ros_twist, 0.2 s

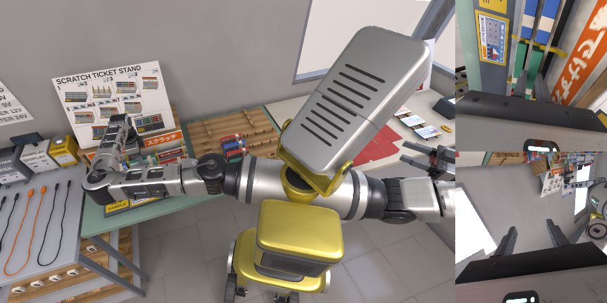R 292 -356 295, 37 93 0, -93 37 -1, 60. L 233 615 121, 0 -1 -100, 85 52 0, 17. Base. Camera -286 97 852, 64 16 -75, 20 -98 -3

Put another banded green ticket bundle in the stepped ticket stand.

right_twist: {linear: {x: 0.000, y: 0.000, z: 0.000}, angular: {x: 0.00, y: 0.00, z: 0.00}}
right_gripper: {position: 0.060}
left_twist: {linear: {x: 0.000, y: 0.000, z: 0.002}, angular: {x: 0.00, y: 0.00, z: 0.00}}
left_gripper: {position: 0.027}
cmd_vel: {linear: {x: 0.000, y: 0.000}, angular: {z: 0.00}}
